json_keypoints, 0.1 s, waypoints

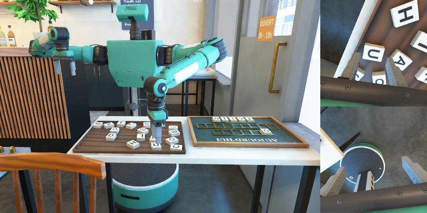R 387 -300 254, 0 0 -100, -18 -98 0, 110. L 666 309 54, 0 0 -100, -86 -51 0, 51. Base. Camera 1423 529 429, -92 -25 -30, -26 97 -1
{"right": {"points": [387.1, -300.7, 374.2, 399.1, -236.5, 254.4, 375.2, -364.3, 254.0]}, "left": {"points": [666.0, 308.8, 174.1, 635.7, 291.1, 54.0, 696.8, 327.1, 54.2]}, "base": [0.0, 0.0, 0.000]}

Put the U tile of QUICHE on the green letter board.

{"right": {"points": [387.7, -299.4, 374.4, 398.7, -235.8, 254.2, 375.5, -363.7, 254.6]}, "left": {"points": [667.0, 305.5, 172.3, 637.5, 288.1, 51.9, 698.8, 323.8, 52.7]}, "base": [0.0, 0.1, 0.000]}
